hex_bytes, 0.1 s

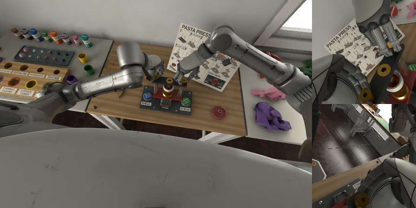R 140 531 364, 1 100 1, -95 1 -31, 26, tips 15 30 133, 26 72 135, 6 72 135, -11 44 66. L -3 532 384, 0 100 -1, -67 -1 -74, 22, tips 16 -33 133, 25 -71 135, 7 -71 134, -11 -44 69. Base. Head 9 66. Camera 1581, 0 91 41, 100 0 0

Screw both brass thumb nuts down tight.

8008008007F77F9614C3D80080D8068018198008008008008008008007FF8067FE8027FE609F6181D75F7917F785B7D27F984B7CE800800800800800800800800
